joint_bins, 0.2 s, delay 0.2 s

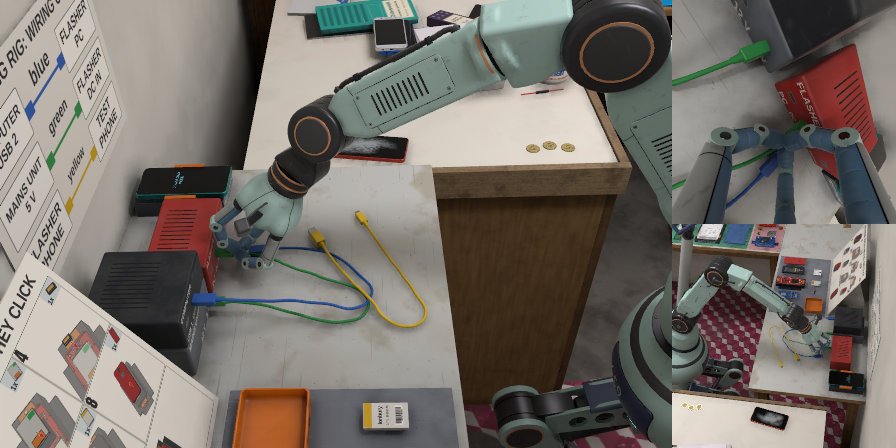R joints 14 14 95 25 26 28, 630 -115 829, 56 0 -83, 41 -87 28, 0, tips 0 -7 132, 6 4 129, -8 6 133. Torso joints 35. Camera 497 613 1535, -1 -74 -67, -100 7 -5

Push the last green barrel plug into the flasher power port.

128 128 128 128 128 128 18 128 124 130 131 130 130 123 131 131 128
